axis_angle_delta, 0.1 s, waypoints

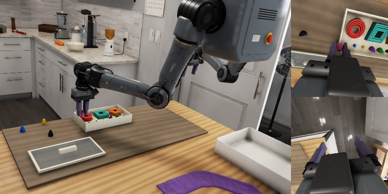R 567 -378 184, 20 -5 -98, 0 -100 5, 94. L 429 481 94, 1 1 -100, -2 -100 -1, 22. Base. Camera -602 975 608, 72 -61 -34, -61 -78 11

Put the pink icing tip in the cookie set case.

right position: 0.0 0.0 0.0
left position: -1.3 -2.6 -1.1; rotation: -0.09 0.65 0.75 0.9; gripper: 1.7
base: 0.0 0.0 0.0
